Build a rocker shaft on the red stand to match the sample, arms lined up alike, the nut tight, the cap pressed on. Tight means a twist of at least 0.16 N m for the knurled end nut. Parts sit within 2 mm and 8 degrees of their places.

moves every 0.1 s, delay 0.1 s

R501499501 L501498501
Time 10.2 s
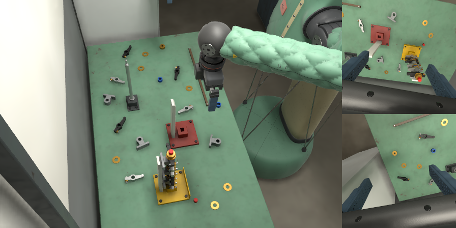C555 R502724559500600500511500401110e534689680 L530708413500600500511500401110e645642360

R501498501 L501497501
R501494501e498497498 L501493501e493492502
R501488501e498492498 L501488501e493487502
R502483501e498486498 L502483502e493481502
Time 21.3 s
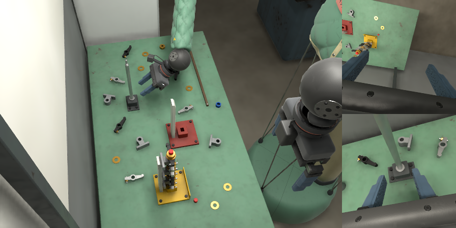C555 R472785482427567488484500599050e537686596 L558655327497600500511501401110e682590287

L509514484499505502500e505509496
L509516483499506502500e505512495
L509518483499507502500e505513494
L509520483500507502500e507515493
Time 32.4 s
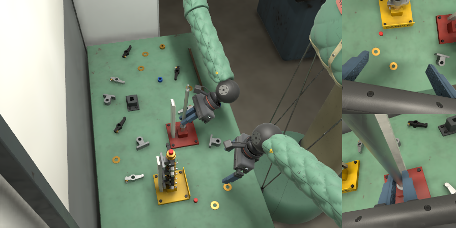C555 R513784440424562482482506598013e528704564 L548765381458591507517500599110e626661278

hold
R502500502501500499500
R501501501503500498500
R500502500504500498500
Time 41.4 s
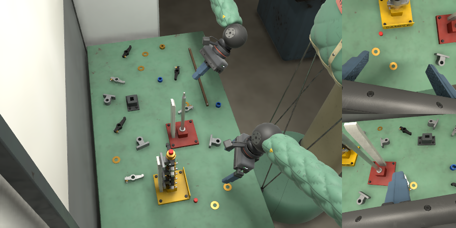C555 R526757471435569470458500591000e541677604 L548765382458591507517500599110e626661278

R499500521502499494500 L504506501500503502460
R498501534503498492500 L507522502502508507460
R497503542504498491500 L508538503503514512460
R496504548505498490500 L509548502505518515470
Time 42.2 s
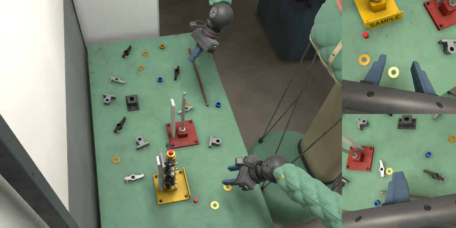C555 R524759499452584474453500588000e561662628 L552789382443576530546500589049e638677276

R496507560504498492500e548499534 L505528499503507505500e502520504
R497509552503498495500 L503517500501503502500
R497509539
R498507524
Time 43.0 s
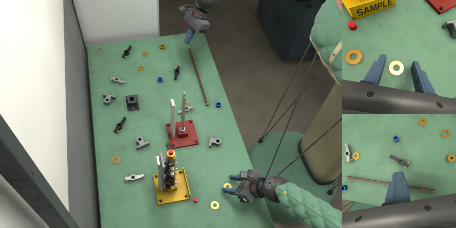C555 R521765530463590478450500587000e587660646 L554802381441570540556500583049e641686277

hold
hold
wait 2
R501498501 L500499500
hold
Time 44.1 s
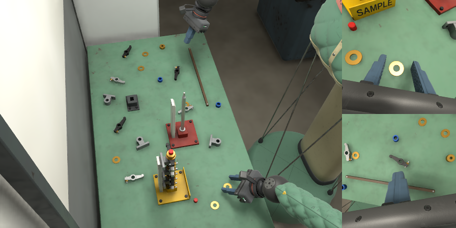C555 R521765530463590478449500586000e587660646 L554802382441570540556500583049e641686277

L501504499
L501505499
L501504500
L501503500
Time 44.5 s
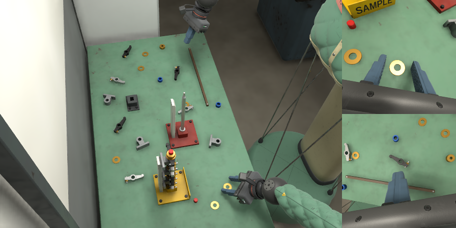C555 R521765530463590478449500586000e587660646 L554804381441569541557500582049e641687277

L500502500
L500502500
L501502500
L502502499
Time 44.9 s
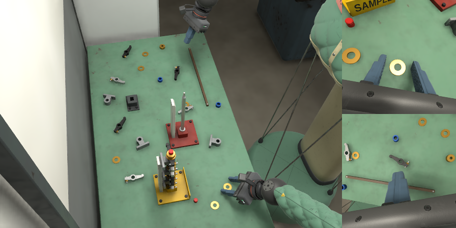C555 R521765530463590478449500586000e587660646 L554805381441569541557500582049e641688278

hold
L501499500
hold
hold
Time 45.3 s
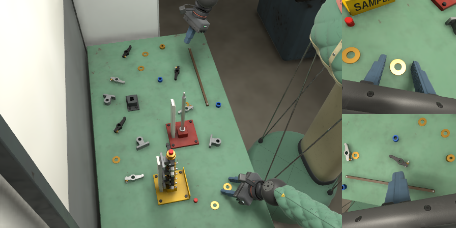C555 R521765530463590478449500586000e587660646 L554806381441569541557500582049e641688278

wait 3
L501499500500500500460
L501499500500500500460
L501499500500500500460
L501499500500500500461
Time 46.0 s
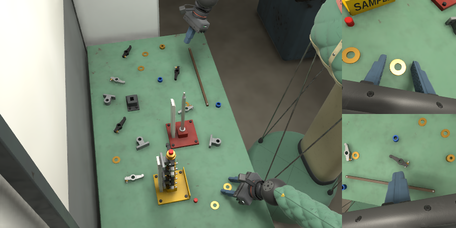C555 R521765530463590478449500586000e587660646 L554806381441569541557500582032e641688278

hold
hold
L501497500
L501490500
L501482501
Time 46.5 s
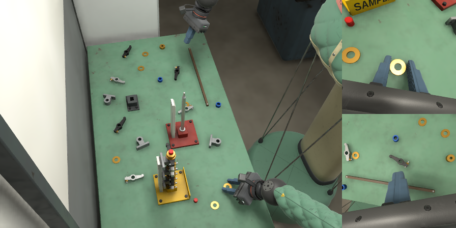C555 R521765530463590478449500586000e587660646 L554805381441570541557500582031e641687277

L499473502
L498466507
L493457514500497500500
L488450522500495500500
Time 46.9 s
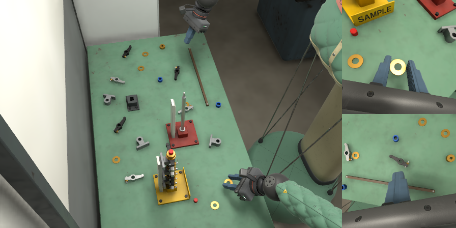C555 R521765530463590478449500586000e587660646 L553796383441569541557500582031e641682276

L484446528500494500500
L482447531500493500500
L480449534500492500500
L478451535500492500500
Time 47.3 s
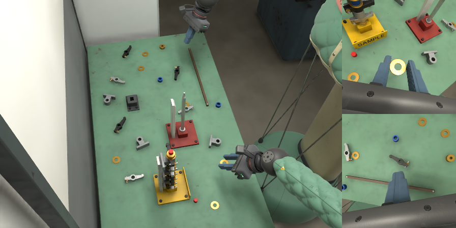C555 R521765530463590478449500586000e587660646 L546772395437570535548499587031e629673278

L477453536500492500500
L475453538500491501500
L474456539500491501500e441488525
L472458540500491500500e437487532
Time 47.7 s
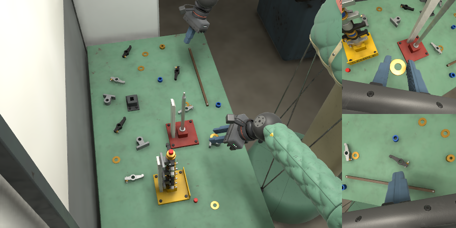C555 R521765530463590478449500586000e587660646 L537755408434570528539500592031e615671283

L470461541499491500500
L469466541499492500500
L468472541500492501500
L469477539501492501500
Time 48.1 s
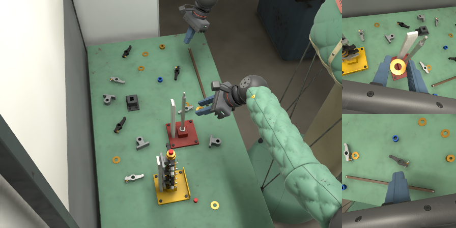C555 R521765530463590478449500586000e588660646 L523738428431570518526500597031e584665302

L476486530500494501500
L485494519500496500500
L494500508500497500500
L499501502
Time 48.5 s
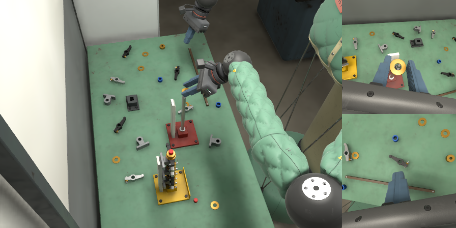C555 R521765530463590478449500586000e587660646 L514734439429570513519500598031e574665311

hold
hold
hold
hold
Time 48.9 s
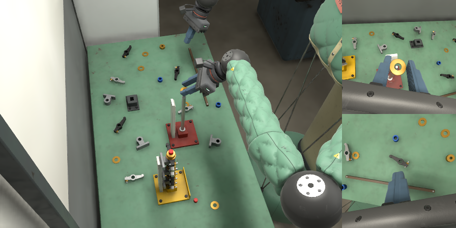C555 R521765530463590478449500586000e588660646 L513735440429570512517500598031e573666313

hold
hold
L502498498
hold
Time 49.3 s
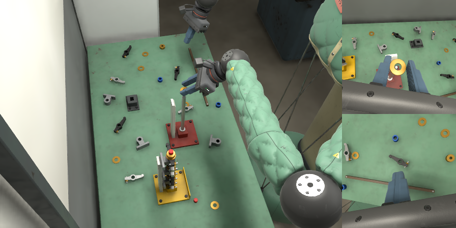C555 R521765530463590478449500586000e588660646 L513735440429570512517500598031e573666313

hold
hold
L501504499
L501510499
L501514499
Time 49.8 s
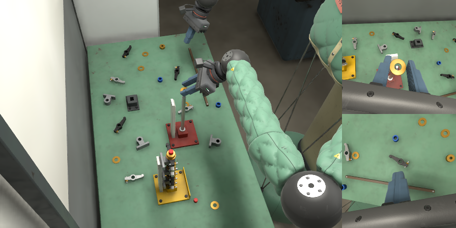C555 R521765530463590478449500586000e588660646 L513736439429570512517500598031e573667312

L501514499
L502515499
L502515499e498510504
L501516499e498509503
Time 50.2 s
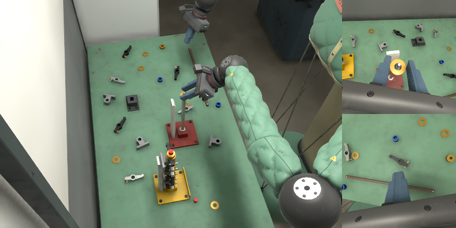C555 R521765530463590478449500586000e588660646 L513743439429570512517500598031e573671313

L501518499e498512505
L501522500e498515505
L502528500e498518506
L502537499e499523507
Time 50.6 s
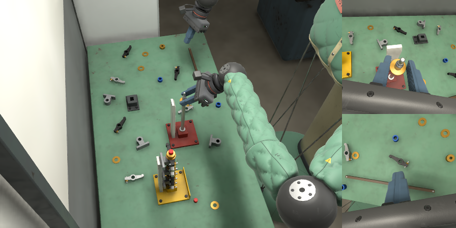C555 R521765530463590478449500586000e588660646 L513751440429570512517500598031e573677314

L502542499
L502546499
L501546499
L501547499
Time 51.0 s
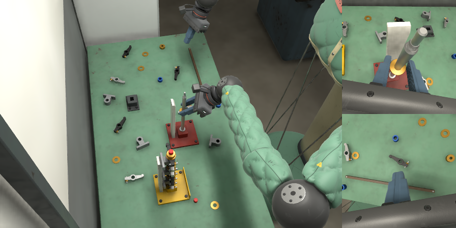C555 R521765530463590478449500586000e587660646 L513767439429570512517500598031e574685316

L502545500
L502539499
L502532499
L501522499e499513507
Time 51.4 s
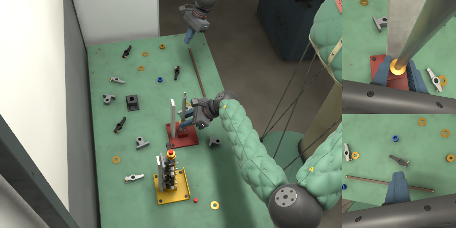C555 R521765530463590478449500586000e587660646 L513786440429570512517500598031e575697319

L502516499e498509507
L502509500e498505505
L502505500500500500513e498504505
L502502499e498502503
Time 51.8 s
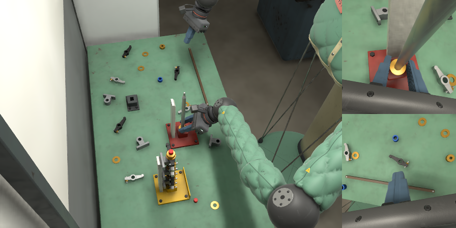C555 R521765530463590478449500586000e587660646 L513794439429569512517500599031e576702321

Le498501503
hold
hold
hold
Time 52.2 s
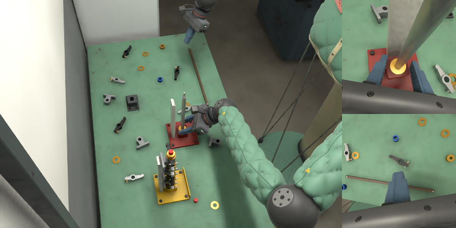C555 R521765530463590478449500586000e587660646 L513795439429570512517500599044e576702321

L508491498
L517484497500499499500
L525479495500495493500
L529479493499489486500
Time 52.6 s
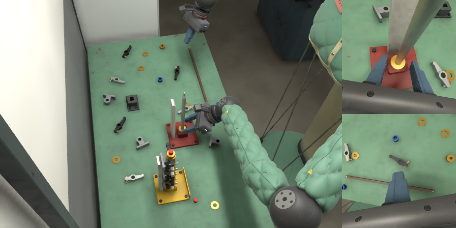C555 R521765530463590478449500586000e587660646 L517791439430571511516500599044e577701320

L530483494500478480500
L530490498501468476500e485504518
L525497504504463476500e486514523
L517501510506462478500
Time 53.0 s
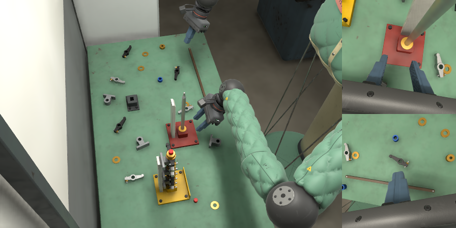C555 R521765530463590478449500586000e588660646 L529785437453588492482499598044e574699321

L510505517509460479500
L503507522512459481540
L497509525514457484540
L492510527514456488540
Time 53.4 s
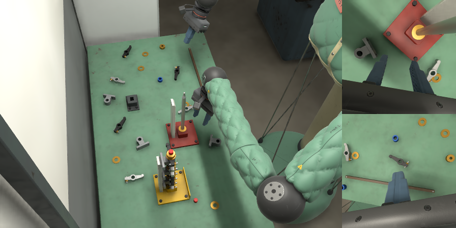C555 R521765530463590478449500586000e587660646 L532789446490599490425499566060e573714332

L488511529511456493530
L485511530508456497500e502533529
L483513532504456500500e499531535
L482514532501456501500e498530539
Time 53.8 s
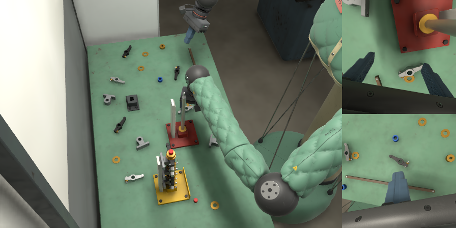C555 R521765530463590478449500586000e588660646 L525794459501600500400501506090e575729343

L484514527500462501500e498526537
L487513521500469501500
L493510512500480501500
L497505505500490501500
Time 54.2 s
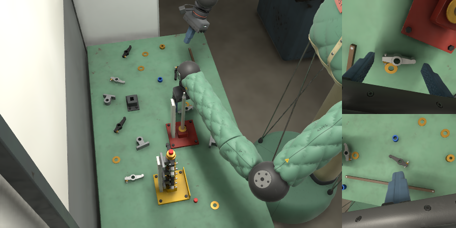C555 R521765530463590478449500586000e587660646 L520800468500600500407500462090e576737355

L500502501500496501500
hold
L501499499
hold
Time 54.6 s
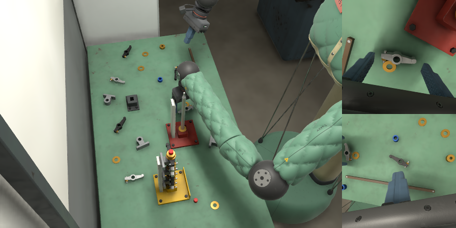C555 R521765530463590478449500586000e587660646 L519801469500600500409500459090e576738356

L501499499
L501502499
L501506499500501500500
L501508500
L501507500
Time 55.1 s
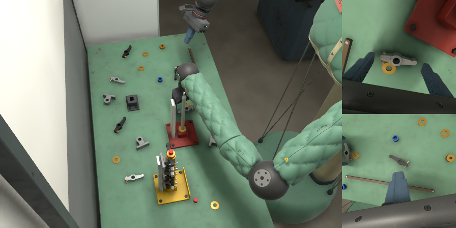C555 R521765530463590478449500586000e587660646 L519803469500600500408500460090e576739356

L501507500
L501507499
L501506499
L501504499501500500460
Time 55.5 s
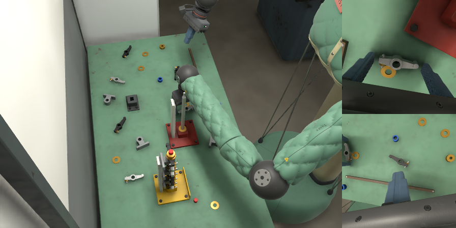C555 R521765530463590478449500586000e587660646 L519807469500600500408500460090e577740357

L501501500501500500460
L501499499500500500460
L501499499500500500460
L501499499500500500490
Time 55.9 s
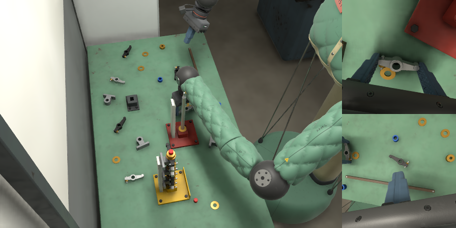C555 R521765530463590478449500586000e587660646 L519807469500600500409500460073e577741357

L501499500500500500490
L501497500500500500490
L501491499
L502482499500501500500
L503473498500504500500
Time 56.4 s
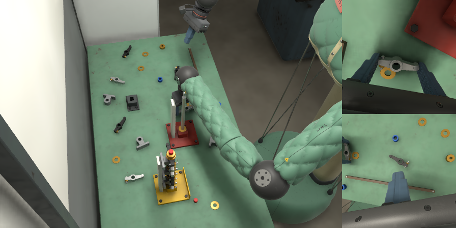C555 R521765530463590478449500586000e587660646 L519806469500600500409500460073e577740357

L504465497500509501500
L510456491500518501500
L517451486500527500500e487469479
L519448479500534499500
